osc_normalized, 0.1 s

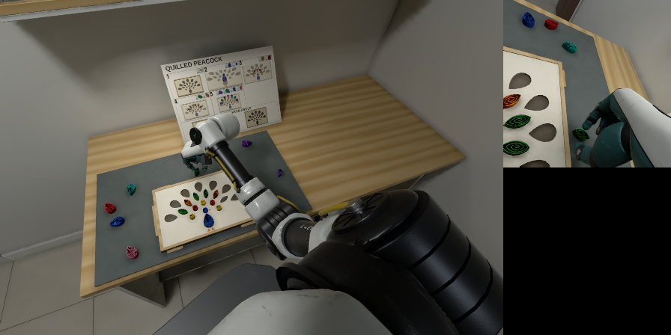R 537 -229 57, -1 0 -100, 80 61 -1, 10, tips 15 29 124, 15 65 125, 6 43 74, -10 40 66, -22 39 59. Base. Head -40 52. Camera 58 -52 700, 45 -40 -80, -65 -76 1

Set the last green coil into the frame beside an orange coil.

[0.021, -0.005, -0.038, 0.000, 0.000, 0.000, 0.79, 0.000, 0.000, 0.000, 0.000, 0.000, 0.000, 0.000, 0.000, 0.000, 0.000, 0.000, 0.000, 0.000, 0.000, 0.000, 0.000, 0.000, 0.000, 0.000, 0.000]
